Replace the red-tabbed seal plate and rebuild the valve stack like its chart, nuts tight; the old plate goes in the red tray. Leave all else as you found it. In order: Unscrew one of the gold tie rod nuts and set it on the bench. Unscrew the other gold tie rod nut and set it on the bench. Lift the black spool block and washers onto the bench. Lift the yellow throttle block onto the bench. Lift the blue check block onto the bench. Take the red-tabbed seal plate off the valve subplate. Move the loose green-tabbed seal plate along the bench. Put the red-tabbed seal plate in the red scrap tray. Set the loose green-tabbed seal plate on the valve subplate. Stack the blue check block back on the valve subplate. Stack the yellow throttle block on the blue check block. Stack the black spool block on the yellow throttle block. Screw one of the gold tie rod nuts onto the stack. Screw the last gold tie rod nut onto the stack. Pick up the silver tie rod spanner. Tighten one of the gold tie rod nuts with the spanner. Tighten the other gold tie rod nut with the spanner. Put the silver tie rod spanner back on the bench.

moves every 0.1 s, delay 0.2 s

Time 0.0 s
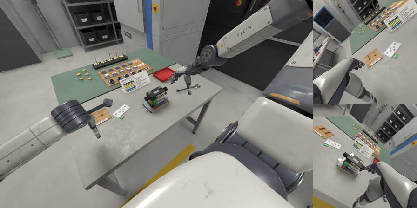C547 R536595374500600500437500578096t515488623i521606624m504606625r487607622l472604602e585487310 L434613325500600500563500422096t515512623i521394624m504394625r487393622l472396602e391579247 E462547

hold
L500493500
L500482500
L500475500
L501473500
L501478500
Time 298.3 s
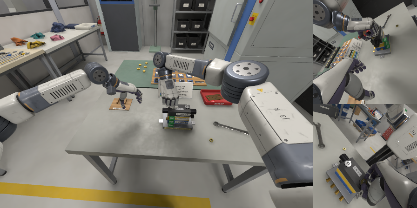C543 R523602361500600500526500403005t517532607i518560608m506543574r490541566l478539560e566545325 L473601363500600500415501447070t515496625i521411626m504411626r488410622l472408608e391562297 E498543

R501500502500556500500t501508496i502489495m500500497r500500497l501501497e546500492
R502500501500558500500t501507497i502490496m500500497r500500497
R502501501500559500500t501506497i502492496m500500497r500500497l500500498e556492482
R502501501500558500500t500505498i501493497m500500497r500500497l500500498
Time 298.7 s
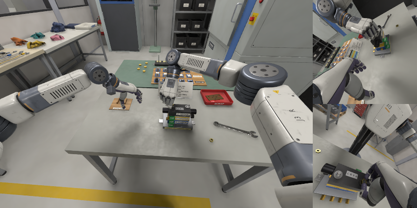C543 R523602361500600500451500413004t518532606i518560608m507543570r490541562l479540555e584546322 L473601363501600500415501447070t515496625i521411626m504411626r488410622l472408608e391562297 E498543

R503501500500559500500t500503498i501494497m500500497l500500498e551485474
R503501499500558500500t500502498i500495497m500500497r500501498l500501498
R502501499500554501500i501496498m500501498l500501499e531472475
R502501499501547501500t501501499m500501500r499502500l500501500
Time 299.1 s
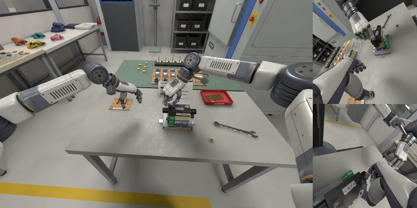C543 R523602362501600500405501469004t517532607i518560609m507543566r490540559l479540553e600542315 L473601363501600500415501447070t515496625i521411626m504411626r488410622l472408608e391562297 E498543

R501501498501542500500m500501501r499501501l500500501
R501501498500536500500i501495498e489453488
R500501498500528500500
R500501498500523500500
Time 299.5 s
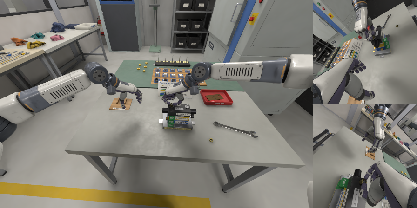C543 R524602362500600500410500544005t518533606i518560608m507544565r490542559l478541553e606523306 L473601363500600500415501447070t515496625i521411626m504411626r488410622l472408608e391562297 E498543

R500501498500521500500
R501501498500521499500e469466494
R500501498500521499500e481482497
R500502497500525499500e496500502
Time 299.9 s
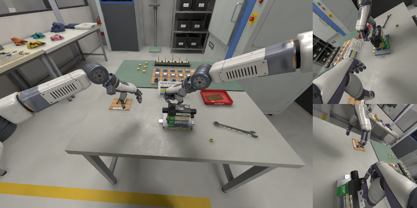C543 R524602362499600499430500572005t518532606i518560609m507544566r490542559l478541553e594507303 L473601363500600500415500447070t515496625i521411626m504411626r488410622l472408608e391562297 E498543

R500502498500530499500e506514507
R500501499501533499500m500500501e508522511
R500501499501538499500
R500501499500547500500e484518519
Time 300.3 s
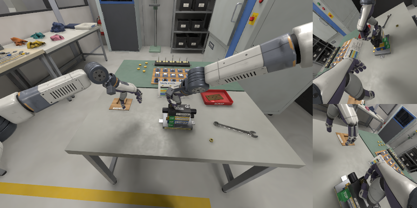C543 R524602361500600499463501593005t518533606i518561609m507544566r490542559l478541553e595510305 L473601363500600500415501447070t515496625i521411626m504411626r488410622l472408608e391562297 E498543

R500501498500554499500e474520523
R500501498500558499500
R499501498500558499500t499501500l500500501e451505518
R499501499500559499500
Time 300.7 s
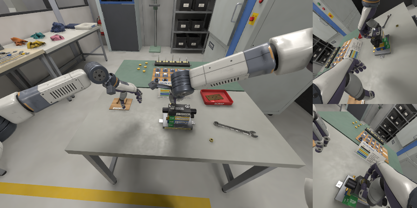C543 R524602361499600499531501595005t518532606i518560609m507544567r490542559l478541553e585516313 L473601363500600500415500447070t515496625i521411626m504411626r488410622l472408608e391562297 E498543

R499501499500558499500r500500501e462522518
R499501499499558499500t500500499m500499501l501500501
R499502499499554499500r500499501e469519510
R498502499499549499500i500496498m500500502
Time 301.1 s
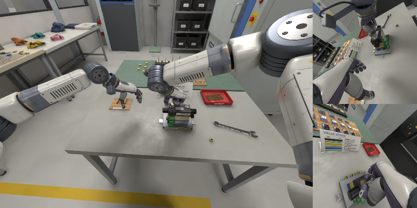C543 R524602361499600500588501548005t517532607i518560609m507544567r490542559l478541554e572521318 L473601363500600500415501447070t515496625i521411626m504411626r488410622l472408608e392562297 E498543

R498501499500535499500t500501500i500498499m500500501
R499501500500518500500i500500501m500500499r500501500l499500500
R499501500500504500500t500498500i500502500m500500499
Rt500495501i500504500
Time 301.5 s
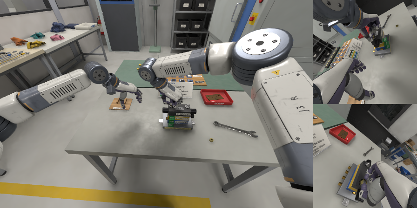C543 R524602360500600500598500479005t517532606i518560608m507544568r490541560l479540555e562528322 L473601363500600500415500447070t515496625i521411626m504411626r488410622l472408608e391562297 E498543

R500501500499491500500t499493501i499509499m500500501r500500501l501500501e500494498
R501500500500477500500t500496500m500500504r500500502l501500502
R501499500500463500500i499504499m500500505
R501499500500452500500m500500505r500500502l500500502
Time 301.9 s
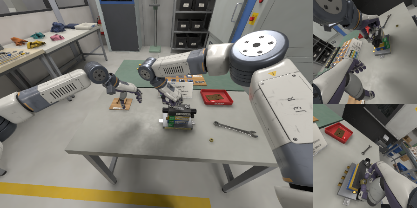C543 R524602360499600500599500483011t517528607i518564608m507544567r490542560l478540555e562527321 L473601363500600500415501447070t515496625i521411626m504411626r488410622l472408608e391562297 E498543

R501500500500445500500i500499500r500500502e530482490
R501500501500443500500m500500502l500500502
R501500501500443500500e544488486
R501500501500442501500r500499501
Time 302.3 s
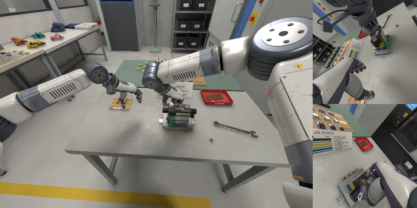C543 R524602361500600499583500556015t517526606i517568608m507544573r490542563l478540557e575520317 L473601363501600500415501447070t515496625i521411626m504411626r488410622l472408608e391562297 E498543

R501500501500442501500l501499501e552502483
R501500501500443501500r500499501e550505481
R500500501500447501500r500499501
R500500501500454501500e533509485
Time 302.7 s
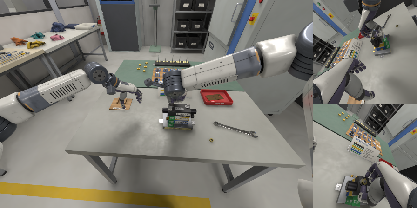C543 R524602361500600499514501599015t517526606i517568608m507544574r490541565l478540559e595519311 L473601363500600500415501447070t515496625i521411626m504411626r488410622l472408608e391562297 E498543

R500501501500460501500r500499501e521502488
R500500502500464501500
R500499502500466501500
R500500502501467501500e518530500
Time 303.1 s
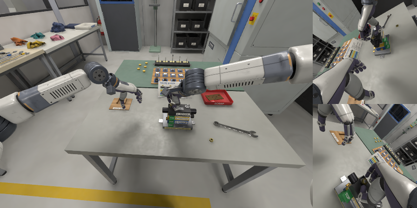C543 R524602361500600499450501587015t517526606i517568608m507544574r490540566l479539559e605521306 L473601363500600500415501447070t515496625i521411626m504411626r488410622l472408608e391562297 E498543

R499500502501467500500e519546504
R500501501500465500500e515555506
R500501500500462500500e506552508
R500501500500460500500
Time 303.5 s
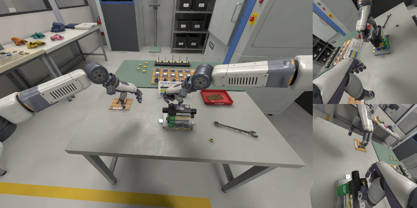C543 R524602362500600500416500554015t517526606i517568608m507544574r490540566l479539559e612538307 L473601363500600500415501447070t515496625i521411626m504411626r488410622l472408608e391562297 E498543

R499500500500455500500
R498500500500449500500
R498500500500444500500e460514524
R499500500501442500500
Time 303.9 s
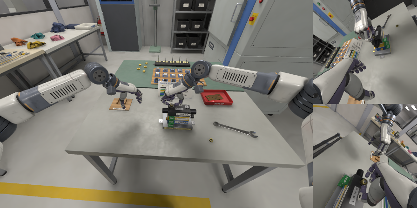C543 R524602362500600499400500495015t517526606i517568608m507544574r490540566l479539559e606552313 L473601363500600500415501447070t515496625i521411626m504411626r488410622l472408608e391562297 E498543

R499500499501442500500e447501523 Le500501500
R499500499500442500500
R499499500500442499500e443496516
R499500499501442499500t500502500i500498500e447488512
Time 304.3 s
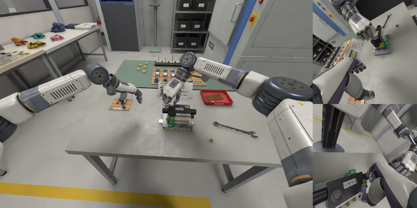C543 R523602361499600500436499423015t517526606i517568608m507544574r490540566l479539559e585554322 L473601363500600500415500447070t515496625i521411626m504411626r488410622l472408608e391562297 E498543

R500500499501446499500t500505500i500495500e457482506
R501499500501454498500i501495500e466475502
R501499500501470498500i501495500
R501499500501487499500t500502500i500496500
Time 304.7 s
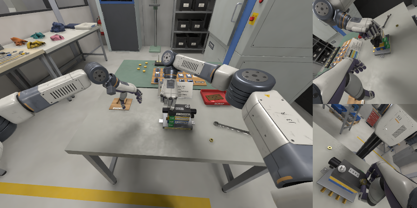C543 R523602361498600499511499401010t517529606i517565608m507544574r490540566l479539559e567547325 L473601363500600500415501447070t515496625i521411626m504411626r488410622l472408608e391562297 E498543

Ri500497500
R501500501t500498499i500499499
Rt501502498i501496498m500500499r500500499l500500499
R500500500500512499500m500500498r500501498l500500498e503499500
